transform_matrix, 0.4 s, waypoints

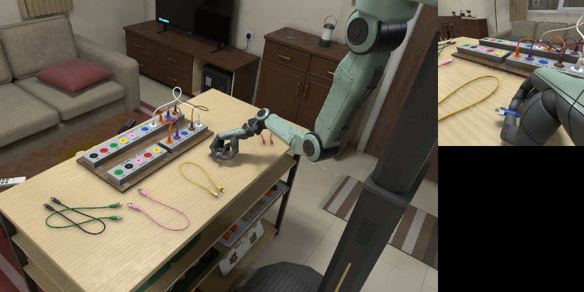R 520 6 19, -11 55 -83, 97 24 3, 0, tips 23 42 129, 25 67 130, 8 52 78, -13 49 70. Base. Camera -179 964 931, 49 -65 -58, -76 -64 9
matrix: -0.215 0.970 -0.113 0.520 0.800 0.242 0.550 0.006 0.561 0.028 -0.828 0.019; gripper: 0.000; thumb: 0.023 0.042 0.129; index: 0.025 0.067 0.130; middle: 0.008 0.052 0.078; ring: -0.013 0.049 0.070
base: 0.000 0.000 0.000

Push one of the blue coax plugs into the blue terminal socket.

matrix: -0.215 0.970 -0.115 0.521 0.797 0.243 0.553 0.007 0.564 0.027 -0.825 0.024; thumb: 0.023 0.047 0.126; index: 0.026 0.062 0.128; middle: 0.008 0.054 0.076; ring: -0.013 0.051 0.068
